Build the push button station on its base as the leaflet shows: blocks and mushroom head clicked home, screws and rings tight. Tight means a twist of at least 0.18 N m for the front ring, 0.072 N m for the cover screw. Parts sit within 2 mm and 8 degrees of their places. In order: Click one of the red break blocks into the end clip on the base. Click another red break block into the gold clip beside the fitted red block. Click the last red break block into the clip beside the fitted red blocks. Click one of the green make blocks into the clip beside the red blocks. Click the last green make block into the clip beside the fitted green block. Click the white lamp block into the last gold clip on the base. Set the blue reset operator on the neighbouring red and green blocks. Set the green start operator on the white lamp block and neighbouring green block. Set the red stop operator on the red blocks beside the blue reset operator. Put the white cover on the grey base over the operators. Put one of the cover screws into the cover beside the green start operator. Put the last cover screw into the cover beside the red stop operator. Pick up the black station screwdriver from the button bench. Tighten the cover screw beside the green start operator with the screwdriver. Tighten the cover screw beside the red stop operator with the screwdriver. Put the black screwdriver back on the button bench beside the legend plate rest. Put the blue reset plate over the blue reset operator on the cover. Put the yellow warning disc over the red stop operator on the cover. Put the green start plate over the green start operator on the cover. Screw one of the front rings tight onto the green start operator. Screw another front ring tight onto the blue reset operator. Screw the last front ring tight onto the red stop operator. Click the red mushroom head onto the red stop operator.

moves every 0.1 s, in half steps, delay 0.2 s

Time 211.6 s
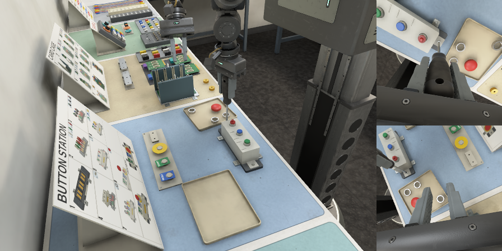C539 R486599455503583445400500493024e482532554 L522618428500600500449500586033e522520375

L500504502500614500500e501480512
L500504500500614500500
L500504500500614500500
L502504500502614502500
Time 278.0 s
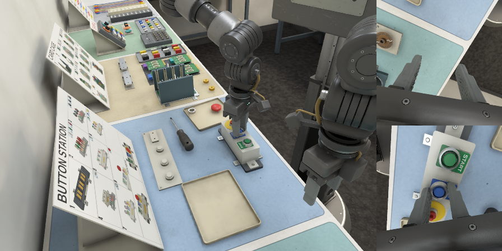C539 R530639406500600499425500434027e490544443 L558616329500600500587500549056e607520306

R500502502500626500500e499522508
R500502502500618500510e500500500
R500502502500578500500
hold
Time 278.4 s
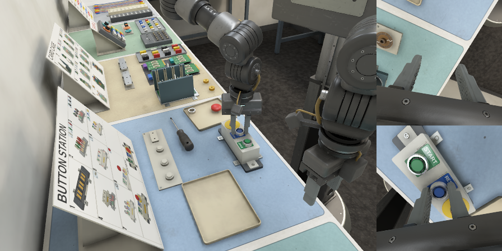C539 R530639406500600499400500507027e490546444 L558616329500600500587500549056e607520306

hold
R500500500500492500500
R500498498500450500500e503482492
R500498498500404500500
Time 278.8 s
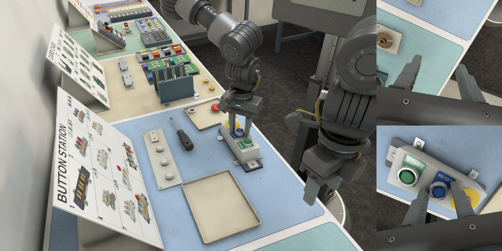C539 R530639406500600500414500550037e490545444 L558616329500600500587500549056e607520306

R500498498500378500500
R500498500502374500500e505470488
R500498500500374500500
R500498502500374500500
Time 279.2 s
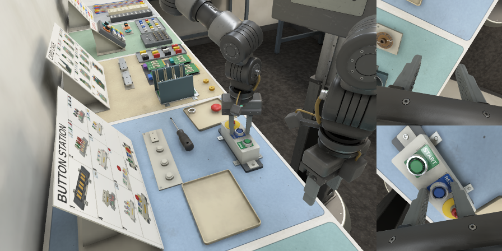C539 R530639406500600499400500509037e491541442 L558616329500600500587500549056e607520306

R500500502500374500500e509474487
R500500500500374500500
R500500500500372500500e513468483 Le500496500
R500500500500374500500
